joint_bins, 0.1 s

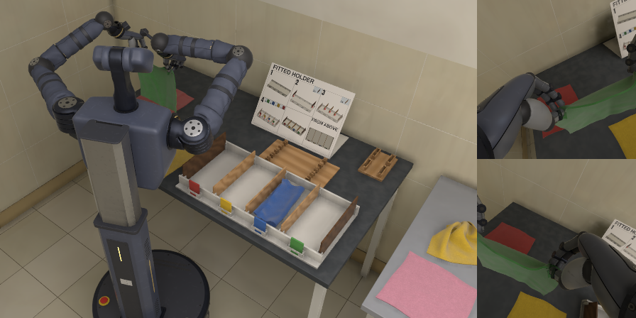R joints 116 17 -93 105 -105 89 -63, 518 25 328, 11 26 -96, 92 -40 0, 1, tips 14 42 122, 23 58 125, 6 57 124, -10 43 56, -22 42 51. L joints 92 50 -68 93 92 -73 26, 584 179 327, -10 -26 -96, -92 40 -1, 0, tips 15 -41 122, 23 -56 124, 6 -55 124, -10 -43 56, -22 -42 51. Torso joints 679. Base. Camera -1092 -614 1336, 74 15 -66, 22 -97 2

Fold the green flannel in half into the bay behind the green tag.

129 126 129 127 129 129 129 0 128 128 128 128 128 128 128 128 128 128 128 128 128 128 128 128 129 129 128 129 127 127 0 128 128 128 128 128 128 128 128 128 128 128 128 128 128 128 128 128 128 128
